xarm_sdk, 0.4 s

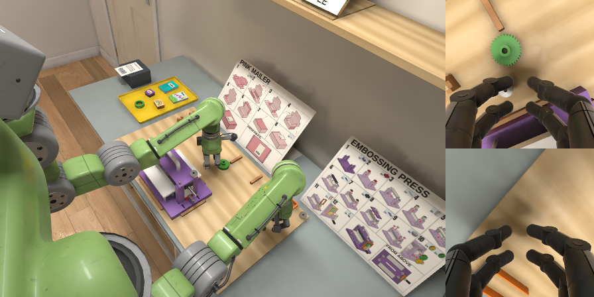R 562 -150 72, 3 0 -100, -70 71 -2, 17, tips 18 -16 146, 18 16 146, -18 16 146, -18 -16 146. L 563 159 75, 7 -1 -100, -52 -85 -3, 16, tips 19 16 147, 18 -16 147, -18 -16 147, -18 16 146. Base. Camera 116 -341 895, 47 47 -74, 77 -63 9
right.set_servo_cartesian([561.7, -150.0, 72.4, -178.8, 1.0, -135.6])
right.set_gripper_position(113)
right.move_thumb(18.3, -16.4, 146.3)
right.move_index(18.4, 16.3, 146.1)
right.move_middle(-18.4, 15.8, 146.3)
right.move_ring(-18.4, -15.9, 146.1)
left.set_servo_cartesian([563.4, 158.8, 74.7, -178.2, -3.6, -31.5])
left.set_gripper_position(106)
left.move_thumb(18.6, 16.0, 146.6)
left.move_index(18.4, -15.7, 146.6)
left.move_middle(-18.4, -15.9, 146.8)
left.move_ring(-18.4, 15.8, 146.4)
base.move(0.0, 0.0, 0.0)

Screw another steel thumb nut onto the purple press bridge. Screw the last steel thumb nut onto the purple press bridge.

right.set_servo_cartesian([591.9, -149.0, 69.7, -177.6, 0.1, -94.7])
right.set_gripper_position(116)
right.move_thumb(18.3, -16.6, 146.3)
right.move_index(18.4, 16.7, 146.0)
right.move_middle(-18.4, 16.2, 146.4)
right.move_ring(-18.4, -16.3, 146.2)
left.set_servo_cartesian([564.6, 187.2, 52.7, -178.9, -3.6, -16.7])
left.set_gripper_position(109)
left.move_thumb(18.6, 16.2, 146.6)
left.move_index(18.4, -16.3, 147.0)
left.move_middle(-18.4, -16.2, 146.9)
left.move_ring(-18.4, 16.8, 146.7)
base.move(0.0, -0.1, 0.0)
